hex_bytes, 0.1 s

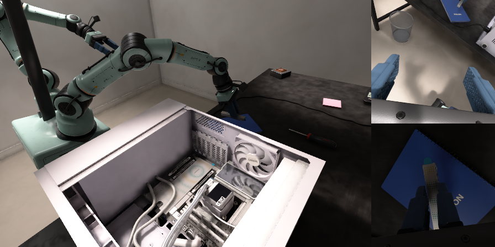R 176 479 730, 35 93 -5, -52 15 -84, 17. L -395 256 1049, 78 57 -24, -22 -12 -97, 94. Camera 570, -4 58 81, 100 8 0

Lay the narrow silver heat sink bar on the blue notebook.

7DD80885981D7F67D8FFC800800800800800800000
